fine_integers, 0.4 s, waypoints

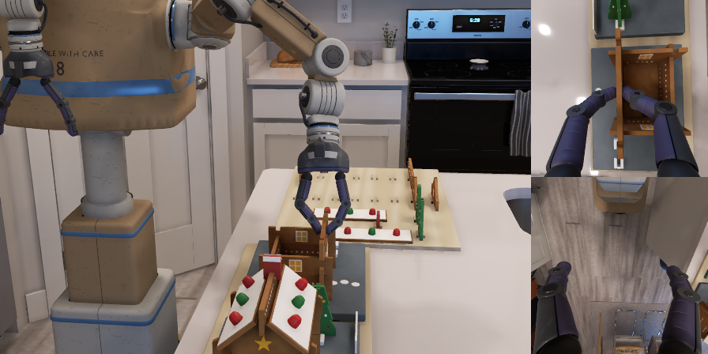R 347 7 290, 0 0 -100, 0 100 0, 126, tips 0 -74 146, 0 74 147. L 413 555 136, 47 4 -88, 2 -100 -4, 2, tips 0 10 145, 0 -9 146. Base. Camera 1588 616 604, -94 -13 -30, -13 99 -2
34730,731,29046,9,-31398,48,12610,0,-7438,14612,0,7362,14674,41265,55513,13551,-30096,-113,-7529,194,0,964,14548,0,-890,14647,0,0,0

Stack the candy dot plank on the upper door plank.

34746,722,29025,8,-31406,34,12610,0,-7436,14613,0,7360,14675,41289,55517,12420,-30090,-112,-7528,0,0,171,14188,0,314,14085,-3,-1,3
